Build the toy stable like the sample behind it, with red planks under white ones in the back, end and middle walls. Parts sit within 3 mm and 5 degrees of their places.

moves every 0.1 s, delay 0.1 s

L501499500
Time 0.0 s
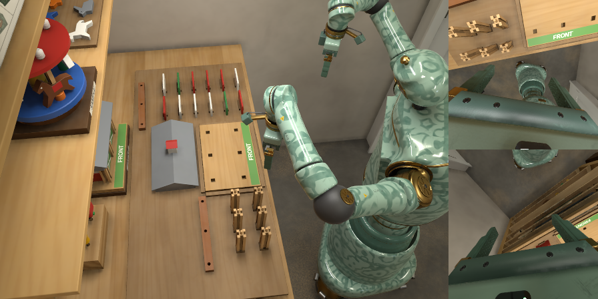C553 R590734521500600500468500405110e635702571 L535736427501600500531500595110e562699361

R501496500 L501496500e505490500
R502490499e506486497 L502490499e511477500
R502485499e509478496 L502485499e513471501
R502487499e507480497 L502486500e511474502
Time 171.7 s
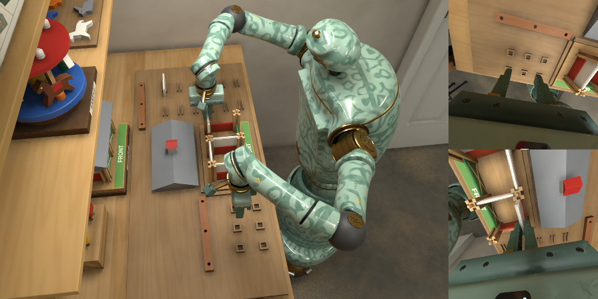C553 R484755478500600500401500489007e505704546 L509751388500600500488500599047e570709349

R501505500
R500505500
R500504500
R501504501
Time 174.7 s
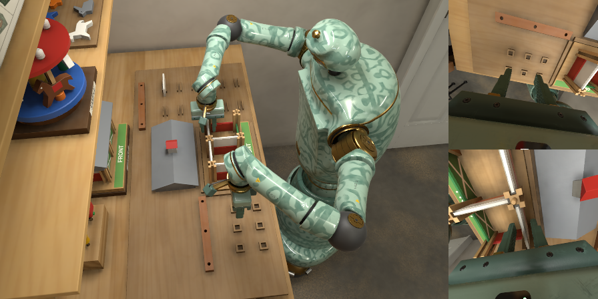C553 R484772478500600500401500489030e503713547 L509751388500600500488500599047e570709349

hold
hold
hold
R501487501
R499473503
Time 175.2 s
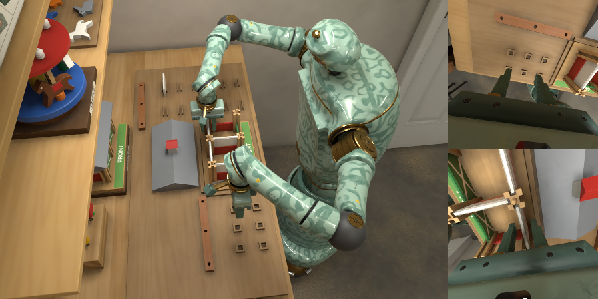C553 R484771478500600500401500489030e503712547 L509751388500600500488500599047e570709349

R492466513
R485468525
R477481537
R472496544
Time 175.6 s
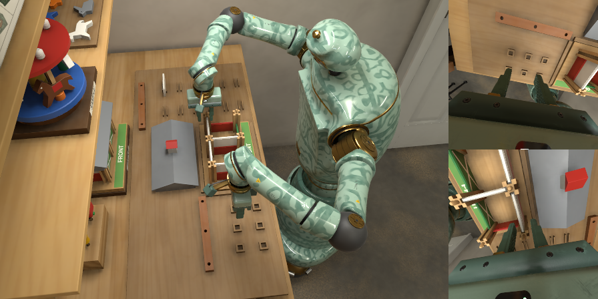C553 R479758485500600500401500489030e506705554 L509751388500600500488500599047e570709349

R471507547500500500500
R471511547
R471512546
R471511546
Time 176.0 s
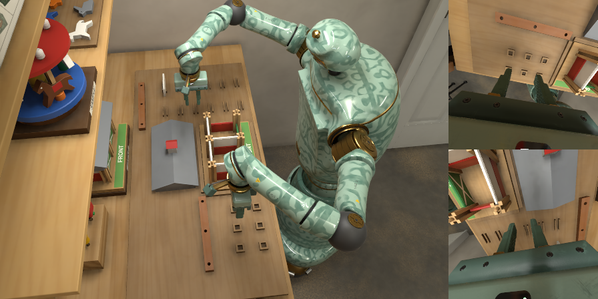C553 R467761505500600500401500489030e508708565 L509751388500600500488500599047e570709349

R471512546
R471512546
R471512546
R471512546
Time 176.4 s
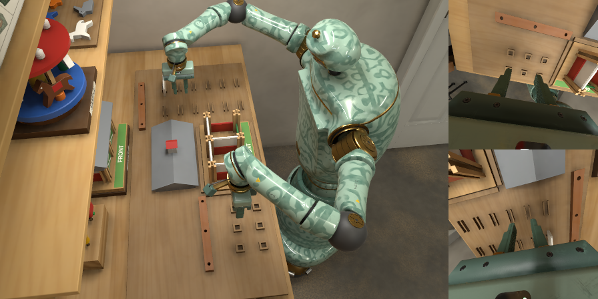C553 R454767524500600500401500489030e509711571 L509751388500600500488500599047e570709349

R471511545
R472512545
R473514544
R474516540
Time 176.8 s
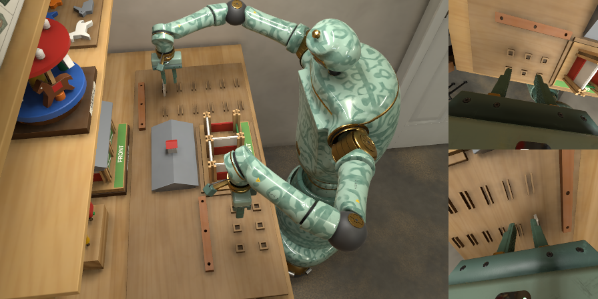C553 R442772544501600499401501489030e508716570 L509751388500600500488500599047e570709349

R481517529
R489516517
R495510507
hold
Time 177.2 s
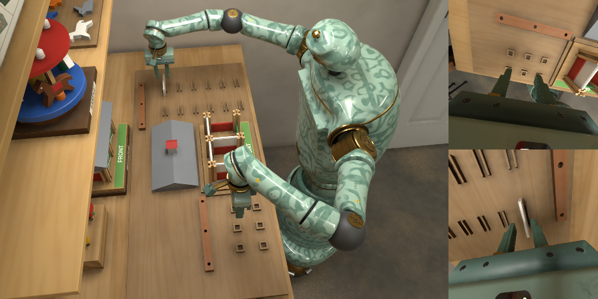C553 R435779555501600500401500489030e506721566 L509751388500600500488500599047e570709349

hold
hold
hold
hold
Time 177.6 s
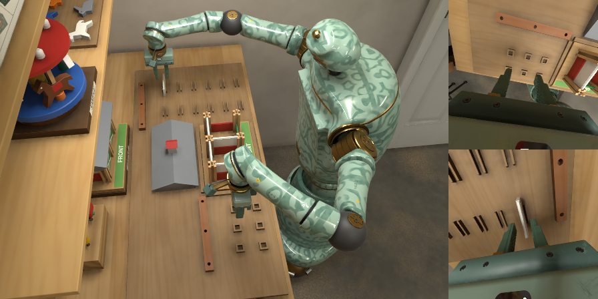C553 R434779555500600500401500489030e506721566 L509751388500600500488500599047e570709349

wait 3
R501509500
R502519500
R501521500
R501517500
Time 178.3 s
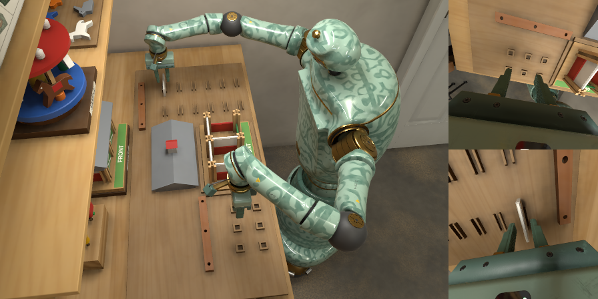C553 R435785555500600500401500489030e506724567 L509751388500600500488500599047e570709349

R501509500
hold
hold
R500500500500500500470
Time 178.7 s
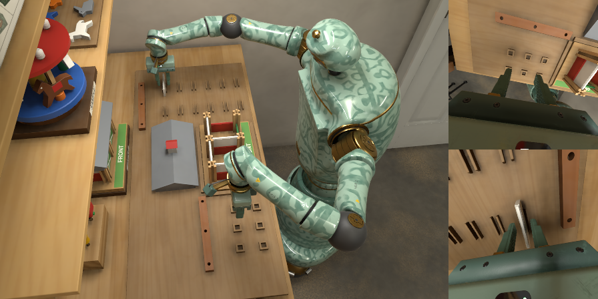C553 R435788555500600500401500489030e505725567 L509751388500600500488500599047e570709349

hold
hold
R501499500
hold
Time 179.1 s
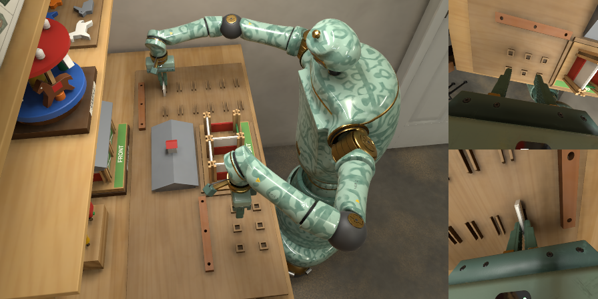C553 R435788555500600500401500489007e505725567 L509751388500600500488500599047e570709349

hold
R502488499500502500500
R504477497500504500500
R511472490500509500500
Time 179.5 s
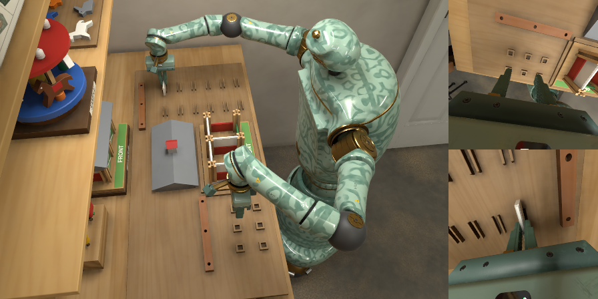C553 R435784554500600500400500492007e506722568 L509751388500600500488500599047e570709349

R518475482500514500500
R521480479500517500500
R522483478499518500500
R524484476499518499500
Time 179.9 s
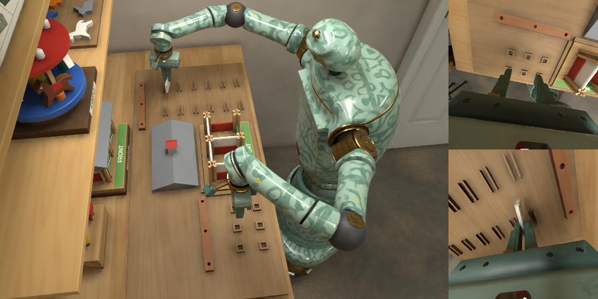C553 R445774545499600500402499518007e510716575 L509751388500600500488500599047e570709349

R526485474499518499500
R528485472500519499500
R528484472500519499500
R529484471500519499500
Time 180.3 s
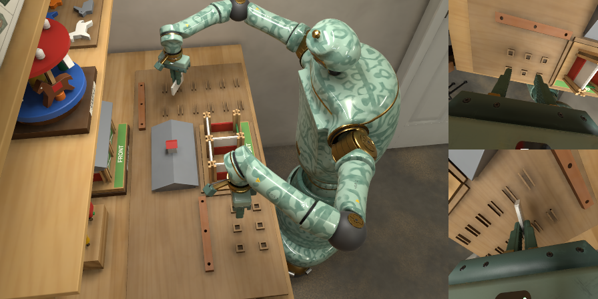C553 R455768534500600500409500541007e512712578 L509751388500600500488500599047e570709349

R529484471499519500500
R528484471499519500500
R528484471499518499500
R529484471500518499500
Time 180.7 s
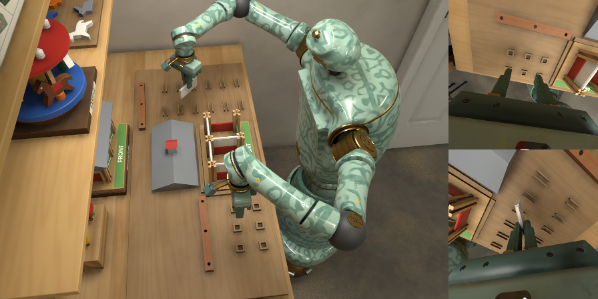C553 R467762522500600500424500565007e513709578 L509751388500600500488500599047e570709349

R529484471500519499500e497497492
R529485471500519499500
R528485471500519499500
R528485472500518500500
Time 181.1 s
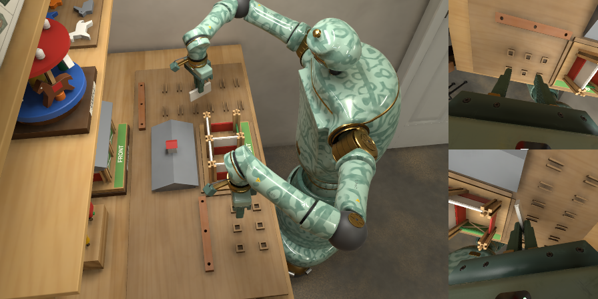C553 R479755510500600500445500583007e511707573 L509751388500600500489500599047e570709349

R527485473499518500500
R525488475499519499500
R522491477500519499500
R521496479500518500500
